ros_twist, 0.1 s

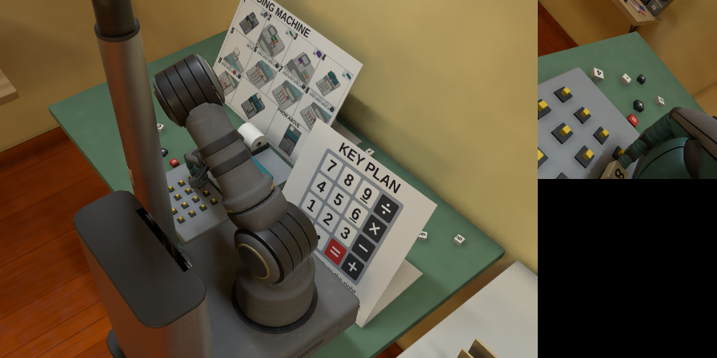R 150 397 51, 1 0 -100, 0 100 0, 6, tips 13 26 104, 13 52 105, 6 38 53. Base. Camera -295 -432 1101, 41 52 -75, 79 -61 1

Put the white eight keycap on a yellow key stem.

twist: {linear: {x: 0.000, y: 0.000, z: 0.000}, angular: {x: 0.00, y: 0.00, z: 0.00}}
gripper: {position: 0.000}
thumb: {thumb_x: 0.000, thumb_y: 0.000, thumb_z: 0.000}
index: {index_x: 0.000, index_y: 0.000, index_z: 0.000}
middle: {middle_x: 0.000, middle_y: 0.000, middle_z: 0.000}
cmd_vel: {linear: {x: 0.000, y: 0.000}, angular: {z: 0.00}}
